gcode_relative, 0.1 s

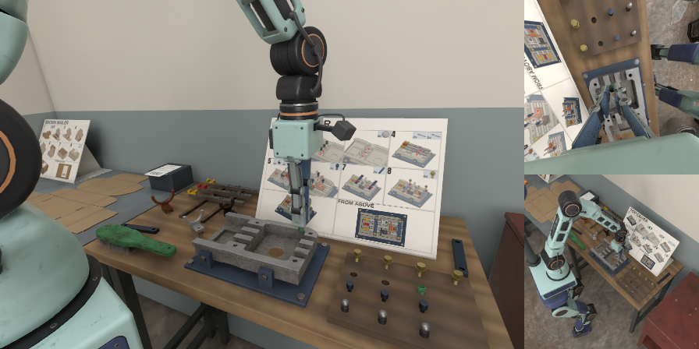R 425 -54 112, 0 -1 -100, -96 -26 0, 11. Base. Camera 53 -311 360, 68 64 -34, 67 -74 -6

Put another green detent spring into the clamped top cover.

G91 G1 X-6.8 Y23.8 Z0.1 A0.0 B0.0 C0.0 S8.5
